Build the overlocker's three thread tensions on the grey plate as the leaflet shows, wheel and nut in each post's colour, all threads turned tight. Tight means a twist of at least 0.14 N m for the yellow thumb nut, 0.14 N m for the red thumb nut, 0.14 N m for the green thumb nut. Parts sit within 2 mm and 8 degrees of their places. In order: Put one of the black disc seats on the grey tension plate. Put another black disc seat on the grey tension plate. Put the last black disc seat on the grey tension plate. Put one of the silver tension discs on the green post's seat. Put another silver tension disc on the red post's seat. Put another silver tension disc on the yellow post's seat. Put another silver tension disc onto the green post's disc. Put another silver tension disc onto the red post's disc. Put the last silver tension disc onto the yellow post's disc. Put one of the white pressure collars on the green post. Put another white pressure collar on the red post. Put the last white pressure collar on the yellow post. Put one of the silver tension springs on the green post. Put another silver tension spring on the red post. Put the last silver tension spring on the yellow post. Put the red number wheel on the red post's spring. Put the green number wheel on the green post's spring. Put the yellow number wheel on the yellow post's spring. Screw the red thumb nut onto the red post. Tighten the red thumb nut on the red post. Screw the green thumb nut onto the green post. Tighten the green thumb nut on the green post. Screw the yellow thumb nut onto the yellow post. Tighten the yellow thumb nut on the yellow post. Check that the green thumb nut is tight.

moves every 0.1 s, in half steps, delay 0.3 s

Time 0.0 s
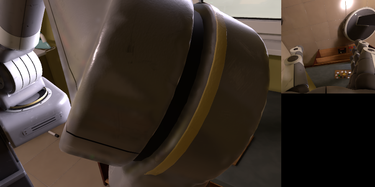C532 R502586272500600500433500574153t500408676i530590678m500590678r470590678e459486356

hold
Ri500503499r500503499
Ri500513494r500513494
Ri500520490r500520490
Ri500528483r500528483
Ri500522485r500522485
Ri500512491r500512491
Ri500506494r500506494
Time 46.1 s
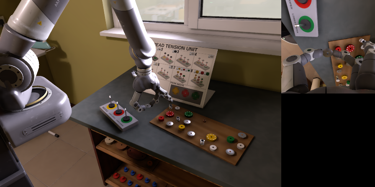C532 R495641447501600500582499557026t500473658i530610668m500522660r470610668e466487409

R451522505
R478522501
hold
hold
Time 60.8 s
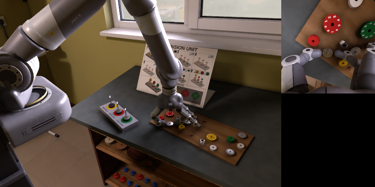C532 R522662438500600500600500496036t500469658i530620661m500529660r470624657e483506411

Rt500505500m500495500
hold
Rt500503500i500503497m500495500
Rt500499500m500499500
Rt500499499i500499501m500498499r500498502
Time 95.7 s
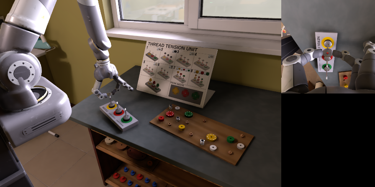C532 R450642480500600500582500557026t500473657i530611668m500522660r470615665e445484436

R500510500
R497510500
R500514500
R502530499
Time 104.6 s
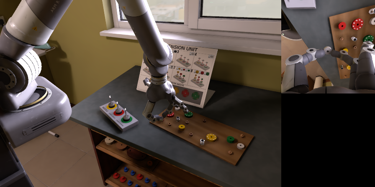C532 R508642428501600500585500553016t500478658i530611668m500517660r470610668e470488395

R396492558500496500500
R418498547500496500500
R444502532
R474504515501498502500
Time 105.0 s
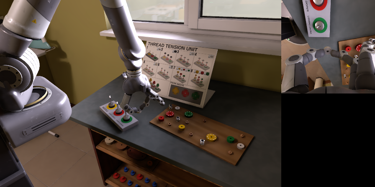C532 R485640442500600500583500555016t500478658i530611668m500517660r470610668e460481407

R492502503t500502499m500496498
hold
hold
R501498502
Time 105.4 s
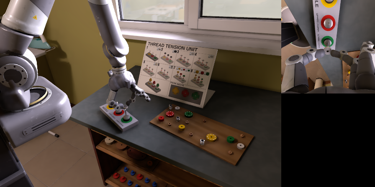C532 R472640449501600500582500557016t500478658i530611668m500517660r470610668e454479415

R502496499
R502500499
R500506500
R500510500
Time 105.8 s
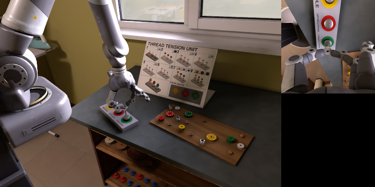C532 R472640449501600500582500557016t500478658i530611668m500517660r470610668e454479415

R500516500
R500530500
R500544500
R500546500
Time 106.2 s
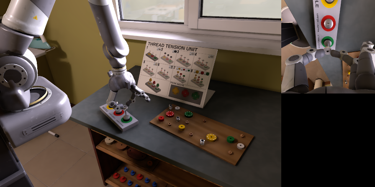C532 R472641449500600500582500557016t500478658i530611668m500517660r470610668e454480416

R500538500500500500500t500501499i500505496m500497498
R499522498t500501500i500502499m500499500
R500508500t500499500i500501500m500501500
Rt500498500m500503500
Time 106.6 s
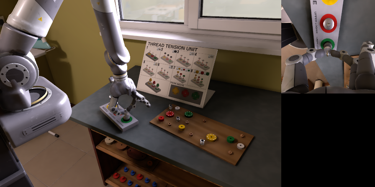C532 R472649449500600500582500557016t500478658i530611668m500517660r470610668e458485423

Rt500496500m500504500
Rt500493500i500506495m500509500r500506496
Rt500495500i500507494m500507500r500510493
Ri500506496r500511492
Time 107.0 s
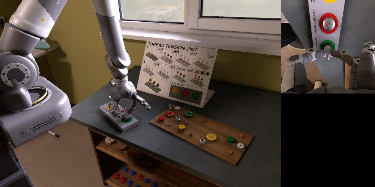C532 R472652449500600500582500557017t500478658i530611668m500518660r470610668e460488425

Ri500513490r500508493
Ri500511491
R500496500r500504496
R500492500t500499500i500504497m500501500r500503497
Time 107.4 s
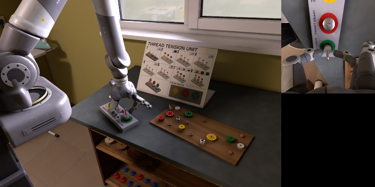C532 R472652449500600500582500557030t500472658i530613667m500525660r470619662e459488425

R505474496r500503497
R512454493e496472445
R541454481500502500500r500503497
R579472465500506500500i500502498r500506494
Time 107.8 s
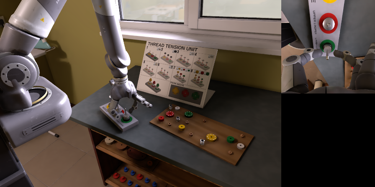C532 R472651449500600500582500557031t500471658i530624658m500526660r470620661e459487425

R603494457501508502500
R609508452501512502500
R610512450500514500500
R611512451499514498500
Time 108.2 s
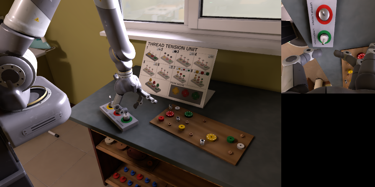C532 R481643445501600500583499556033t500471658i530623658m500527661r470618663e461483412

R612514453499514498500
R611514451500514500500
R611512451500514500500e543544455
R609512452500514497500e540546460
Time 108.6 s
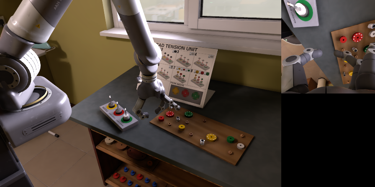C532 R505645434500600500588500547033t500471658i530623659m500527661r470619662e471489400

R609514452500514497500
R611514451499514498500
R611512451499514498500
R609512452500514497500
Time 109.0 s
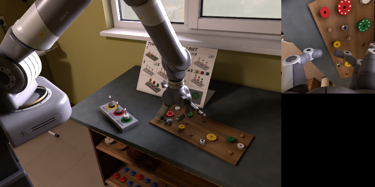C532 R529648423499600500593501538033t500471658i530623659m500527661r470619662e481499390

R611512451500514497500
R611514451500514497500
R606514455500514497500
R600512457499512498500
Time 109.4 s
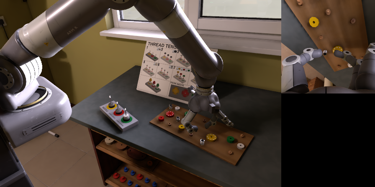C532 R554651412499600500596501528033t500471658i530623659m500527661r470619662e490512385

R583514465499510498500
R561518474500508497500
R536516485500506497500
R515506494
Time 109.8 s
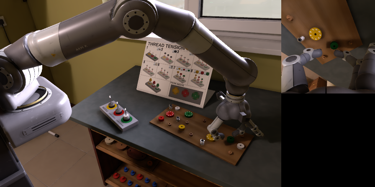C532 R577653402499600500598501517033t500471658i530623659m500527661r470619662e497530384

hold
R501498502
hold
R500506500
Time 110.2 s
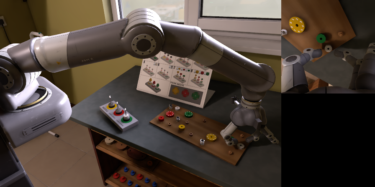C532 R586657398499600500599501513033t500471658i530623659m500527661r470619662e500541384

R500514500
R500522500e504518495
R501526502
R500524500
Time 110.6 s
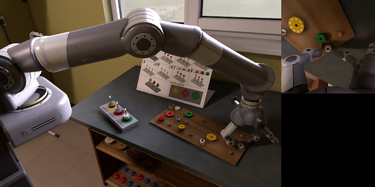C532 R586657398500600500599500513033t500471658i530623659m500527661r470619662e500541384

R500516500
R500508500
hold
Rt500504500i500502498m500496500
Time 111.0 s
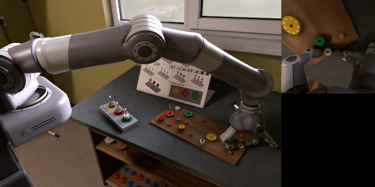C532 R586662398500600500599500513033t500471658i530623659m500527661r470619662e501545384

Rt500505500m500495500
hold
Rt500504500m500496500
Rm500496500
